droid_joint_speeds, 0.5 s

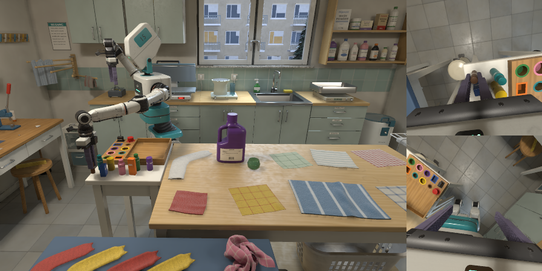R joints 149 27 -100 101 -35 99 -107, 293 -84 386, 0 0 -100, 0 -100 0, 128. L joints 90 50 -93 42 -88 87 -38, 562 522 66, 0 0 -100, -50 -86 0, 20. Torso joints 375. Base. Camera 620 1790 681, -46 -81 -37, -87 49 0

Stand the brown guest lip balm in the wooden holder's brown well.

[0.00, 0.00, 0.00, 0.00, 0.00, 0.00, 0.00, 0.00, 0.29, 0.04, 0.03, 0.13, -0.05, 0.30, 0.08, 0.86, 0.000, 0.000, 0.000, 0.000]
